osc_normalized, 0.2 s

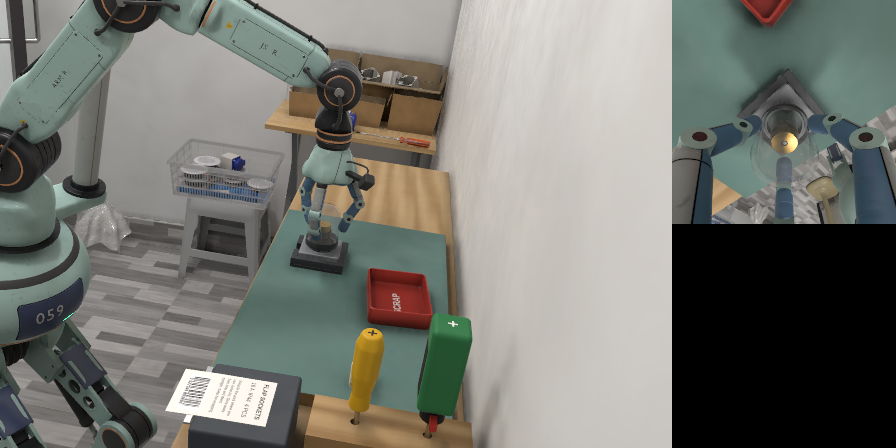R 469 240 92, 1 0 -100, -74 -67 -1, 53, tips 0 -34 147, 30 18 147, -30 18 147. Base. Camera 980 -694 606, -42 80 -43, 85 51 12

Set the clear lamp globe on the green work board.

[0.000, 0.000, 0.000, 0.000, 0.000, 0.000, 0.48, 0.000, 0.075, -0.038, -0.098, -0.056, -0.055, 0.091, -0.059, -0.053, 0.000, 0.000, 0.000]
